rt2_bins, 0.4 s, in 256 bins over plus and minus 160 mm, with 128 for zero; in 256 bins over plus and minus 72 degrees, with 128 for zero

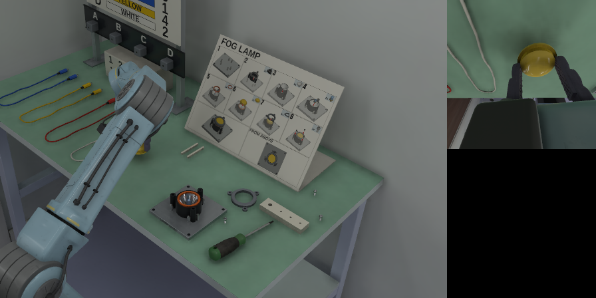R 584 319 849, 1 -1 -100, 23 -97 1, 46. Base. Camera -241 -696 1807, 62 51 -60, 66 -75 5

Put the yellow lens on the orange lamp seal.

0 109 47 145 129 128 119 125 128 128 128
